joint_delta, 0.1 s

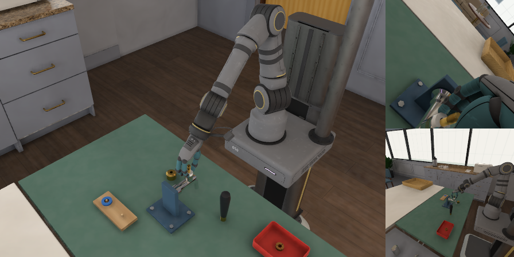R joints 111 13 111 133 -38 17 31, 445 -9 130, 0 0 -100, 100 -3 0, 16, tips 13 24 104, 20 52 105, 5 52 105. Torso joints 502. Base. Camera 943 516 899, -54 -55 -64, -72 70 0

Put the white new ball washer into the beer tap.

R500500500500500500500485t500506499i499498500m500496499 B500500500
